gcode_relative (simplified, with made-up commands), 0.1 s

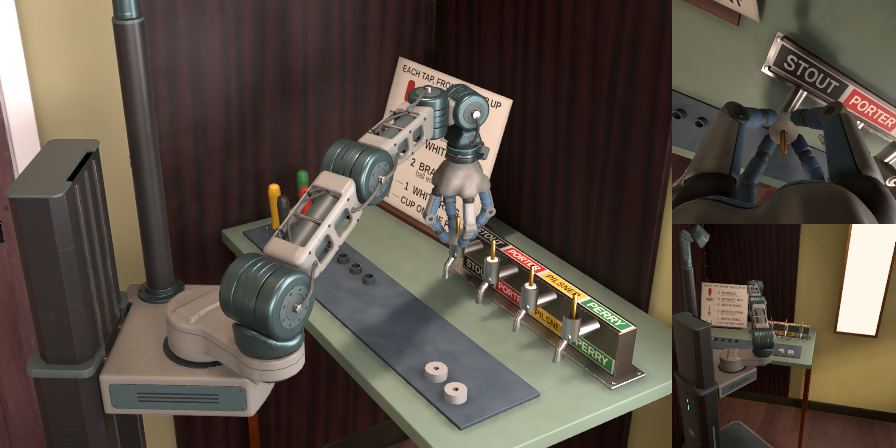R 505 291 130, 0 0 -100, 27 -96 0, 33, tips 0 -25 157, 25 0 156, 0 26 157, -27 0 157. Base. Camera 382 -1356 1011, -6 88 -46, 100 6 -2

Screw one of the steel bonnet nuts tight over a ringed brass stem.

G91 G1 X0.3 Y-0.3 Z0.1 A-0.3 B-0.2 C-11.7 S17.6
